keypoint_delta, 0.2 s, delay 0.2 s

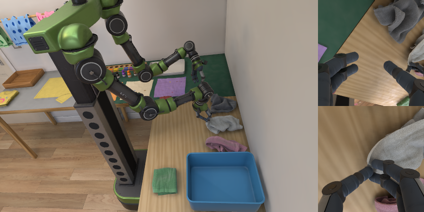R 134 1001 937, 30 95 -9, 91 -31 -28, 0, tips 0 -5 142, 12 9 146, -12 3 143. L 126 884 1185, 1 97 -25, 49 -22 -84, 42, tips 0 30 145, 12 -29 146, -12 -29 147. Base. Camera 1062, -11 66 74, 99 17 0

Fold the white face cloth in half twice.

R473471499551482497548474500t500509496i500489495m500496498 L508494497492492482486498487t500500500i500499500m500500500 B500500500
